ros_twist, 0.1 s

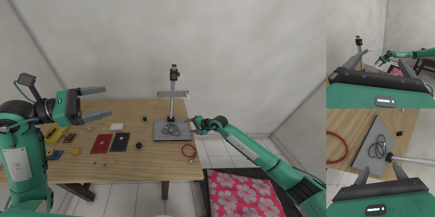R 654 -124 132, 44 59 -67, 40 54 74, 70. L 425 219 499, 52 -85 -7, -85 -51 -11, 110. Camera 139 7 722, 76 6 -65, 8 -100 0

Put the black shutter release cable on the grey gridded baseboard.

right_twist: {linear: {x: -0.022, y: -0.028, z: 0.065}, angular: {x: -0.05, y: 0.00, z: -0.01}}
right_gripper: {position: 0.070}
left_twist: {linear: {x: 0.000, y: 0.000, z: 0.000}, angular: {x: 0.00, y: 0.00, z: 0.00}}
left_gripper: {position: 0.110}
